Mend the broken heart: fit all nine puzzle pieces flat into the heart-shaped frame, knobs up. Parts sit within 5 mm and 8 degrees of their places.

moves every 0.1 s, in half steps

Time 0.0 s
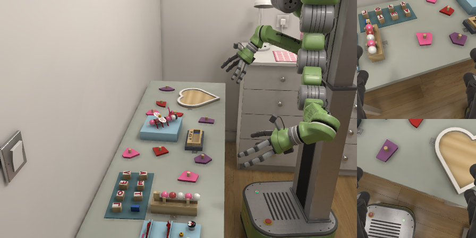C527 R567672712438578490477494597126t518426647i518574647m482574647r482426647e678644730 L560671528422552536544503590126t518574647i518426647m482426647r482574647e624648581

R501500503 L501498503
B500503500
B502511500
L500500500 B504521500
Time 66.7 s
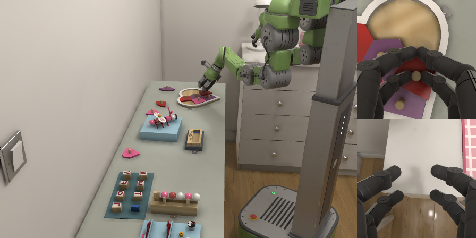C527 R629670841502577564600500497035t518474646i518526646m482526647r482474647e649658736 L536709758459586532563501578000t518506646i518493646m482488647r482513647e587655665

hold
hold
L500502496
L498506495
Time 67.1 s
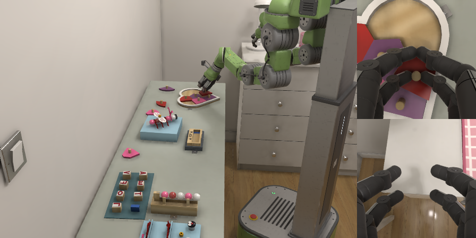C527 R629670841502577564600500497035t518474646i518526646m482526647r482474647e649658736 L536710758459586532563501578000t518506646i518493646m482488647r482513647e587656665

L498510495
L500510496
L501508498
L501506498
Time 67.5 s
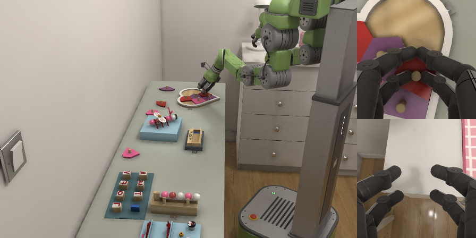C527 R629670841502577564600500497035t518474646i518526646m482526647r482474647e649658736 L536712758460586531563501578000t518506646i518493646m482488647r482513647e587656665

L501506498
L504506497
L504504497
hold
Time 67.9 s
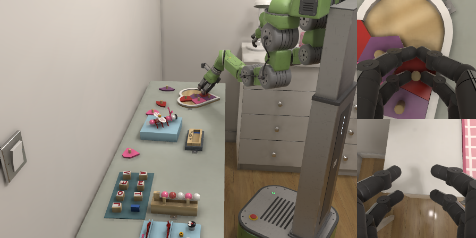C527 R629670841502577564600500497035t518474646i518526646m482526647r482474647e649658736 L536713758459586532563501578000t518506646i518493646m482487647r482512647e587657665

hold
Lt500500499i500502499m500505498r500495498
Lt500505500i500496500m500500499r500500499
Lt500511501i500490501m500495500r500505500
Lt500512501i500488501m500494500r500507500
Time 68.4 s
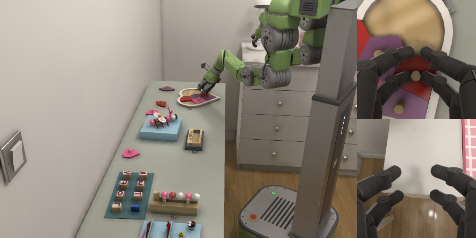C527 R629670841502577564600500497035t518474646i518526646m482526647r482474647e649658736 L536713758459586532563501578010t518514646i518487646m482486646r482514646e587657665

Lm500493500r500508501
Lm500494500r500507501
Lm500495500r500506501
Lm500498500r500506501
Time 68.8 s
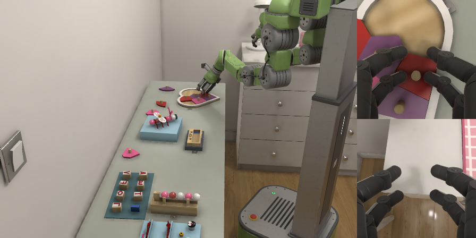C527 R629670841502577564600500497035t518474646i518526646m482526647r482474647e649658736 L536713758459586532563501578023t518520647i518481646m482479646r482519646e587657665

L502490496m500500501
L502470496m500501500
L492446489t500506500i500494500m500495500r500507500
L479426475502500501500i500493500r500504500
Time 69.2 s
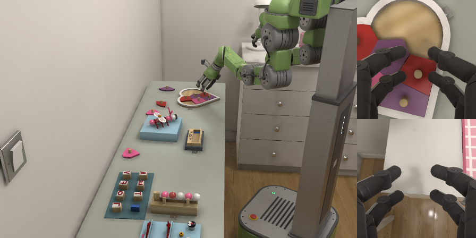C527 R629670841502577564600500497035t518474646i518526646m482526647r482474647e649658736 L535706756459586532563501578028t518523647i518478647m482477646r482525647e587655664

L459428455t500505500
L442448435502498501500
L431468421501498503500
L428478418501500503500
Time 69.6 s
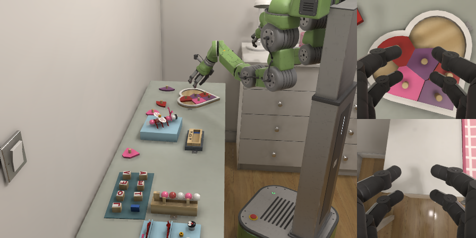C527 R629670841502577564600500497035t518474646i518526646m482526647r482474647e649658736 L523696743458585533562500578036t518526647i518474647m482474646r482526647e585654656

L429482416501500503500
L431484417
L432484415501498503500
L432484413501498503500
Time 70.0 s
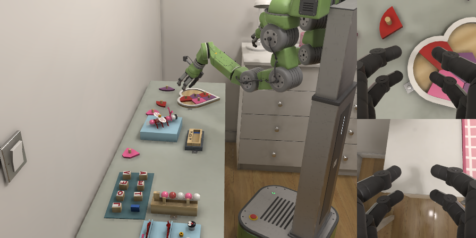C527 R629670841502577564600500497035t518474646i518526646m482526647r482474647e649658736 L508693726457584534562500578036t518526647i518474647m482474646r482526647e584655647

L435484412503500504500
L436484410
L438484411501498503500
L439484409501498503500
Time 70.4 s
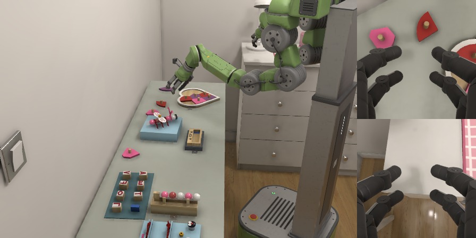C527 R629670841502577564600500497035t518474646i518526646m482526647r482474647e649658736 L495689708456583535562500578036t518526647i518474647m482474646r482526647e582656641

L441484408501498503500
L442484407501498503500
L442484407501500503500
L445486406501500503500
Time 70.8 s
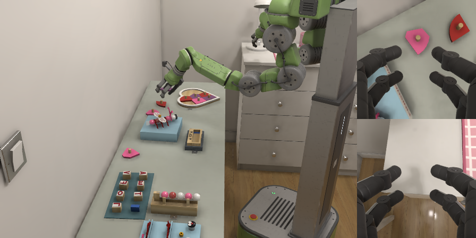C527 R629670841502577564600500497035t518474646i518526646m482526647r482474647e649658736 L482686688455581536562500578036t518526647i518474647m482474646r482526647e579655636

L447488405501498503500
L448490403501498503500
L448492403501500503500
L451494402501500503500
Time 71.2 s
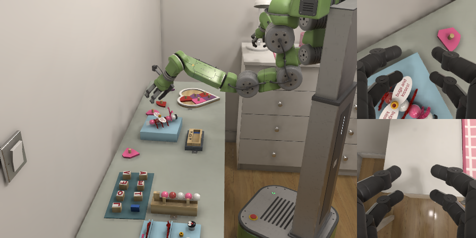C527 R629670841502577564600500497035t518474646i518526646m482526647r482474647e649658736 L471685668453580537562500579036t518526647i518474647m482474646r482526647e574654632

L454498401501498503500
L456502400501498503500
L456506400501498503500
L459510399503500504500
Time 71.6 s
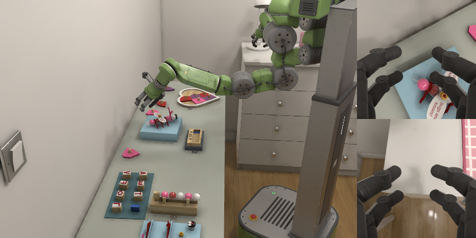C527 R629670841502577564600500497035t518474646i518526646m482526647r482474647e649658736 L461685648452579538561500579036t518526647i518474647m482474646r482526647e567652626

L463516401
L465524400501498503500
L467530401501498503500
L471538402501498503500
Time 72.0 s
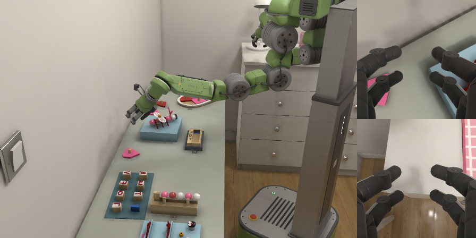C527 R629670841502577564600500497035t518474646i518526646m482526647r482474647e649658736 L453691627451578539561499579036t518526647i518474647m482474646r482526647e560652618

L473542408500498504500
L474544413
L476538425501498503500
L478530443
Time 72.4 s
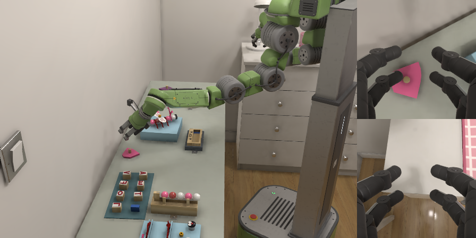C527 R628670841502577564600500497035t518474646i518526646m482526647r482474647e649658736 L447700610449576540561499579036t518526647i518474647m482474646r482526647e553651610

L485520466
L494508484
hold
L504496502
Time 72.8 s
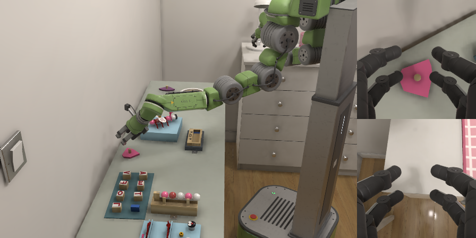C527 R628670841502577564600500497035t518474646i518526646m482526647r482474647e649658736 L446702606449576539561500580036t518526647i518474647m482474646r482526647e550650608

hold
L502506501t500496500i500505500m500504500r500495500
L502524501t500496499i500505499m500505499r500494499
L503538504t500498500i500502500m500502500r500498500
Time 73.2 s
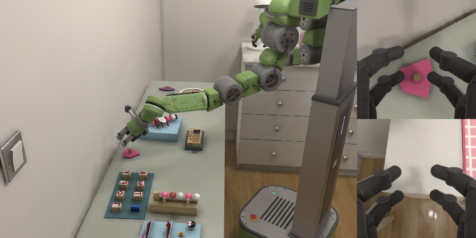C527 R628670841502577564600500497035t518474646i518526646m482526647r482474647e649658736 L446705607449576539560500580029t518522646i518478646m482477646r482522646e550651608

L503544504t500498500i500502500m500502500r500498500
L504542502497500501500t500495499i500507498m500506498r500493498
L504538502t500499500i500502500m500501500r500498500
L502526501i500499501r500501501
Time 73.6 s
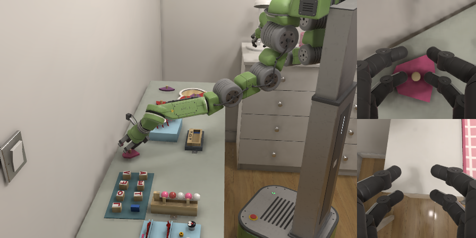C527 R628670841502577564600500497035t518474646i518526646m482526647r482474647e649658736 L446714607449577538561501580023t518520646i518481646m482480645r482519646e550654608

Lr500503501
L503500499m500499501
hold
Lt500496500i500506500m500504500r500495500
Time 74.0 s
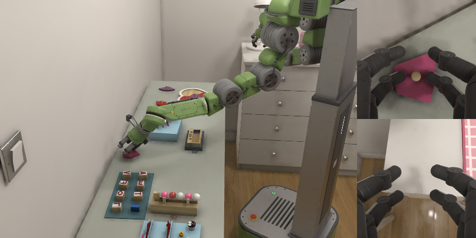C527 R629670841502577564600500497035t518474646i518526646m482526647r482474647e649658736 L446715607449577538561501580026t518521646i518479647m482478647r482520646e550654608

Lm500505500
Lt500496500i500506500m500505500
Lt500496500i500506500m500505500r500495500
Lt500496500i500506500m500505500r500495500
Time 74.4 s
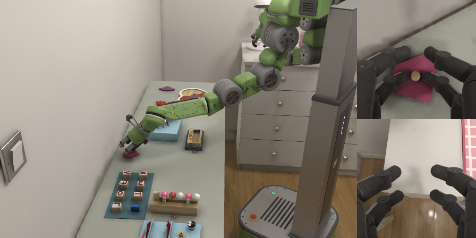C527 R629670841502577564600500497035t518474646i518526646m482526647r482474647e649658736 L446715607449577538561501580013t518515646i518486647m482485647r482516647e550654608

Lt500496500i500506499m500505500r500495500
Lt500496500i500506499m500505500r500495500
Lt500496500i500506500m500500499r500495500
Lt500496500m500499499r500499499
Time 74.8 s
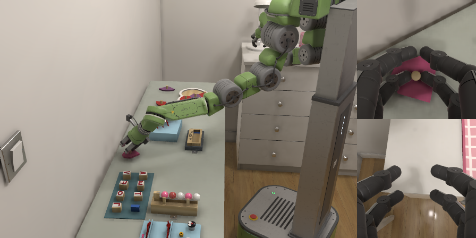C527 R629670841502577564600500497035t518474646i518526646m482526647r482474647e649658736 L446715607449577538560501580001t518510646i518493647m482486647r482513647e550654608

Lt500496500i500504500r500500499
Lt500496500
Lt500495500
Lt500498499i500505498m500504499r500496499
Lt500498498i500507497m500505498r500495498
Lt500497498i500508497m500506498r500493498
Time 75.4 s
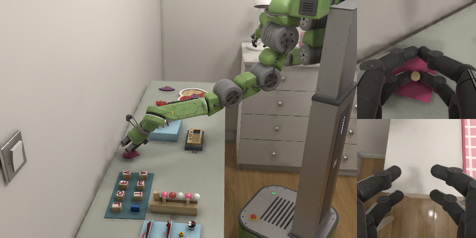C527 R628670841502577564600500497035t518474646i518526646m482526647r482474647e649658736 L446715607449577538561501580000t518508646i518496647m482486646r482512646e550654608

hold
Lm500505499
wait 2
L500476500
Re499498502 L501450503i500506497e504496502
L504420515t500497498
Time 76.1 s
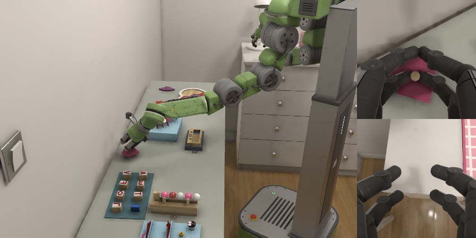C527 R628670841502577564600500497035t518474646i518526646m482526647r482474647e649658736 L446710607448577538560501580000t518508647i518496647m482486647r482511646e551654608

L512408532i500505497
L518408557
L524422577i500505498
L527434590t500497499i500505498
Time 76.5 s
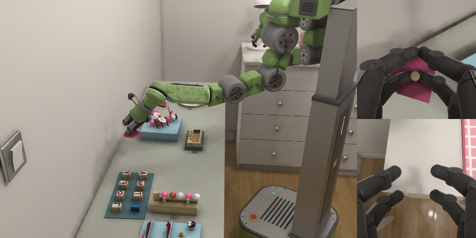C527 R629670841502577564600500497035t518474646i518526646m482526647r482474647e649658736 L449693618448577538560501580000t518508646i518496646m482486647r482511646e556652614

L527438594
L529446598503502499500
L530452600
L533464604
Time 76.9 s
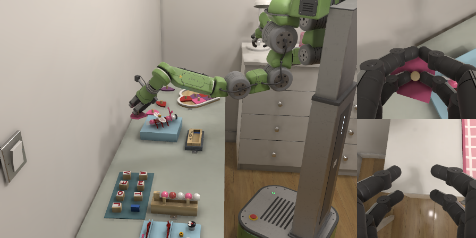C527 R628670841502577564600500497035t518474646i518526646m482526647r482474647e649658736 L455681638449577539561501580000t518508646i518496646m482486647r482511646e562651622

L537474606
L539486606i500504498
L540492607
L544500604
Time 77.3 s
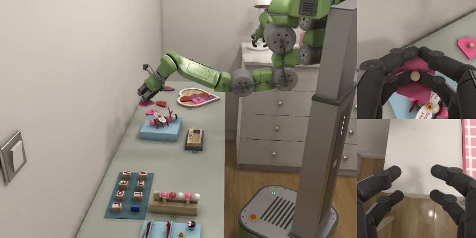C527 R629670841502577564600500497035t518474646i518526646m482526647r482474647e649658736 L462678661449577539561501579000t518508646i518496646m482486647r482511646e568651629

L545504603
L545508603500502500500
L547510603t500498498
L549514602502502501500
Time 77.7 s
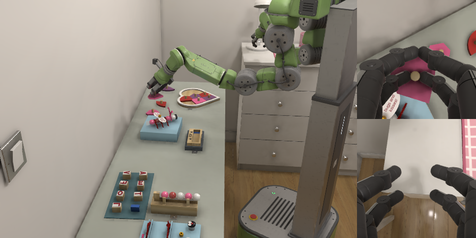C527 R629670841502577564600500497035t518474646i518526646m482526647r482474647e649658736 L472680683449577539561501579000t518508646i518496646m482486647r482511646e574653635

L551516599t500498499
L552518597
L552520597
L554522596
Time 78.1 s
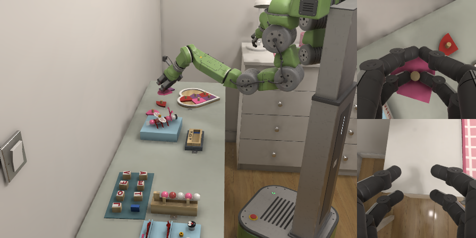C527 R629670841502577564600500497035t518474646i518526646m482526647r482474647e649658736 L483684704449577539561501579000t518509646i518496646m482486647r482511646e578654640

L555522594
L558524593
L558522593
L561520592
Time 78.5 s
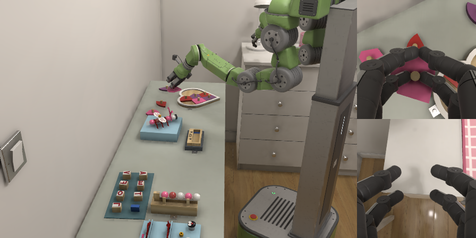C527 R629670841502577564600500497035t518474646i518526646m482526647r482474647e649658736 L494689724449576539561501579000t518509646i518496646m482486647r482511646e580655646

L563522591
L564522590
L564522590
L565522588
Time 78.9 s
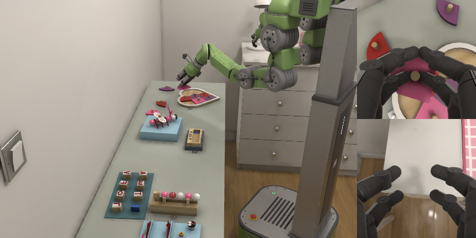C527 R629670841502577564600500497035t518474646i518526646m482526647r482474647e649658736 L508694744449577539561501579000t518509646i518496646m482486647r482511646e582655655

L568520587
L568522585503502499500
L566524581
L554532565
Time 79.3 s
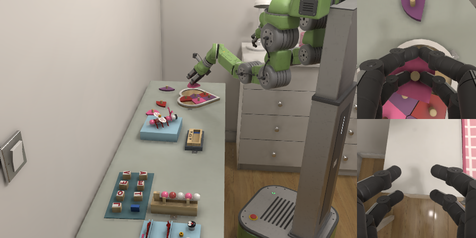C527 R629670841502577564600500497035t518474646i518526646m482526647r482474647e649658736 L522699763449576540562500579000t518509646i518496646m482486647r482511646e584653666

L539538545500502500500
L522544524
L508540506
L503526499
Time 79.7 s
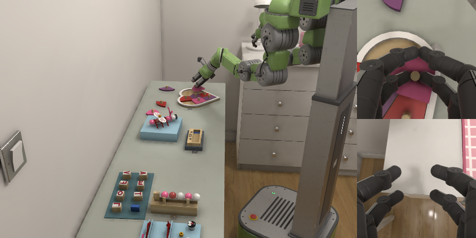C527 R629670841502577564600500497035t518474646i518526646m482526647r482474647e649658736 L527708769449577540562501578000t518509646i518496646m482486647r482511646e585654672

hold
hold
hold
L500502496500498500500
L500506496500496500500
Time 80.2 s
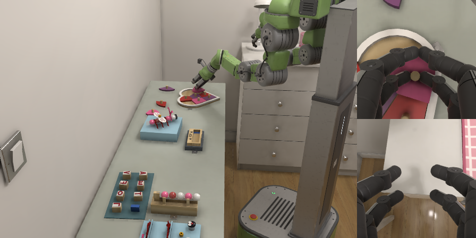C527 R629670841502577564600500497035t518474646i518526646m482526647r482474647e649658736 L527709769449576540562500578000t518509646i518496646m482486647r482511646e585654672

L502510496
L501510498
L500508496
L500506496
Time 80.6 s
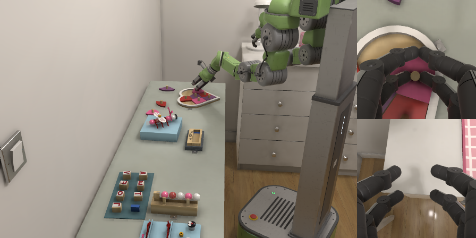C527 R629670841502577564600500497035t518474646i518526646m482526647r482474647e649658736 L527712769449577539561500579000t518509646i518496646m482486647r482511646e585655672

L504508497
L504508500t500498499
hold
hold
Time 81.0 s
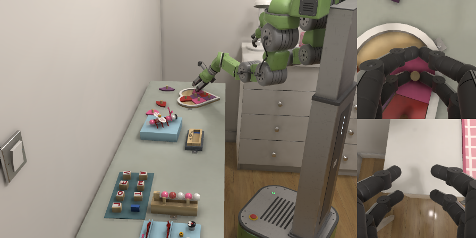C527 R629670841502577564600500497035t518474646i518526646m482526647r482474647e649658736 L528713769449576539561500579000t518509646i518496646m482486647r482511646e585655672

hold
Lt500499499i500501499m500505498r500496499
Lt500505500i500494500m500501499r500501500
Lt500511501i500485501m500496500r500506500
Lt500512501i500484501m500495500r500508500
Lt500507501m500495501r500509501
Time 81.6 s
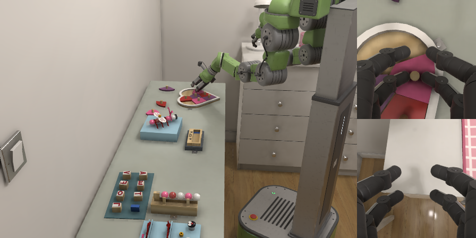C527 R629670841502577564600500497035t518474646i518526646m482526647r482474647e649658736 L528713769449577539561500579022t518520647i518482647m482484646r482516646e585655672

Lt500502500m500495501r500508501
L500490496i500498500m500495501
L500474496r500505501
L496450489t500505500i500495500m500493500r500507500
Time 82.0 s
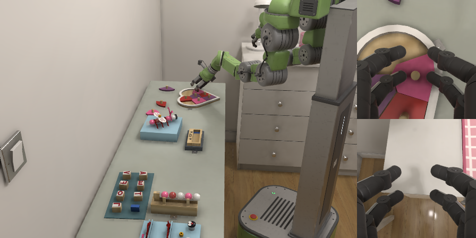C527 R629670841502577564600500497035t518474646i518526646m482526647r482474647e649658736 L528710769449577539561500579026t518521647i518479647m482479647r482522647e585655672

Re499498502 L490430473t500506500i500494500r500505500e502500477
L484430449500498500500i500496500r500503500
L476446425500494500500
L469466410500492500500
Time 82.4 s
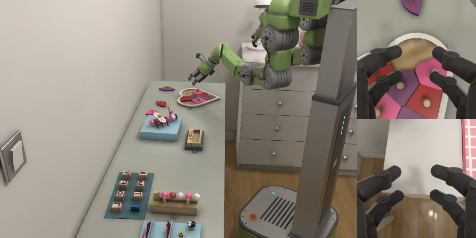C527 R629670841502577564600500497035t518474646i518526646m482526647r482474647e649658736 L524697757448576538559500581036t518526647i518474647m482474647r482526647e586655664

L468480403500492500500
L466488402500492500500
L467490405500494500500
L471490416500494500500
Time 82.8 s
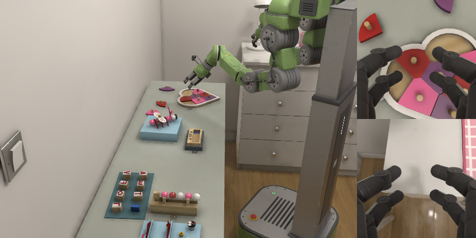C527 R629670841502577564600500497035t518474646i518526646m482526647r482474647e649658736 L517695738447576537556499583036t518526647i518474647m482474647r482526647e588658650

L480492435
L487496461498496499500
L493498481
hold
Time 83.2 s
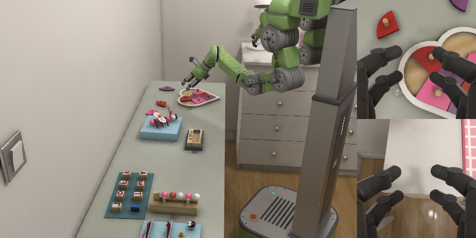C527 R629670841502577564600500497035t518474646i518526646m482526647r482474647e649658736 L514694731446577535554499584036t518526647i518474647m482474647r482526647e589659645

hold
hold
B503498503
B512493512
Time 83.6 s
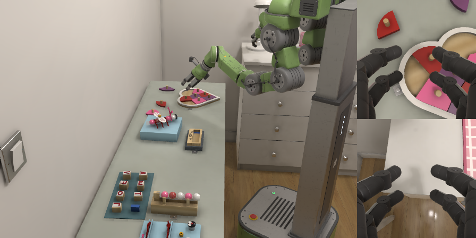C527 R628670841502577564600500497035t518474646i518526646m482526647r482474647e649658736 L514694731446577535553500585036t518526647i518474647m482474647r482526647e589659645

B525486524
B537480536
B546476544
B551473548
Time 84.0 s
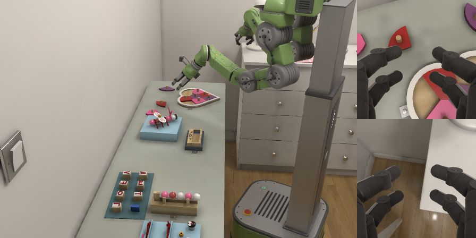C527 R599670855494577564600500508035t518474646i518526646m482526647r482474647e634658751 L498694733442577528544500590036t518526647i518474647m482474647r482526647e583659654

B552473549
B549475547
B542479541
B531484530
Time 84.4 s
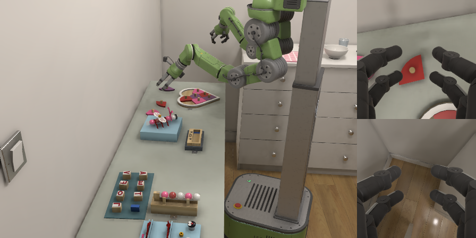C527 R563671867487577563598500521035t518474646i518526646m482526647r482474647e611658768 L478694733440577520532500595036t518526647i518474647m482474647r482526647e573659666

B518490518
L507494494501500503500
hold
hold
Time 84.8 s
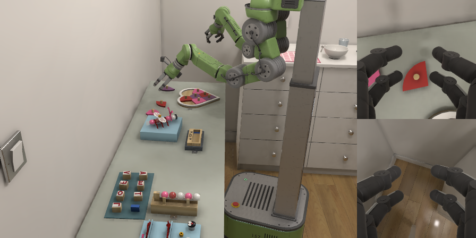C527 R558670868485577563597500523035t518474646i518526646m482526647r482474647e605658772 L477694732438576520530500595036t518526647i518474647m482474647r482526647e571659668

hold
hold
L495504502
hold
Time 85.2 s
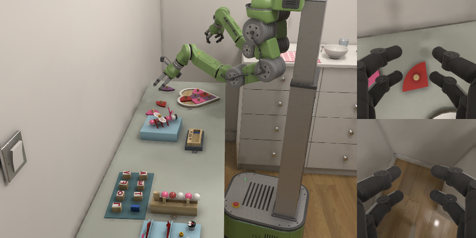C527 R557671868485577562597500523035t518474646i518526646m482526647r482474647e605658772 L476694732438576519530500595036t518526647i518474647m482474647r482526647e571659668

hold
hold
hold
L498512499500496500500
